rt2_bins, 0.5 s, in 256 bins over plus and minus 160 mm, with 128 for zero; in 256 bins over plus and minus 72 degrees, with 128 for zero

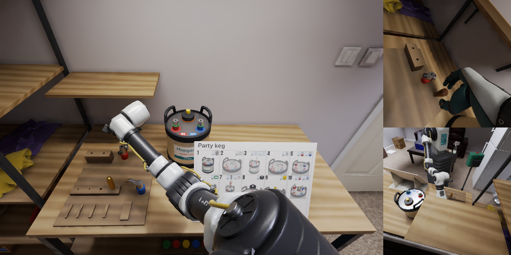R 585 -440 139, -4 -6 -100, 94 -35 -1, 34, tips 15 23 124, 24 71 126, 6 71 125, -10 40 66, -21 39 59. Base. Head -56 38. Camera 53 -76 700, 42 -65 -63, -83 -56 2

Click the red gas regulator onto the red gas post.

0 155 140 118 124 128 164 165 128 128 128 128 128 128 128 128 128 128 128 128 128 128 128 128 128 128 128 128
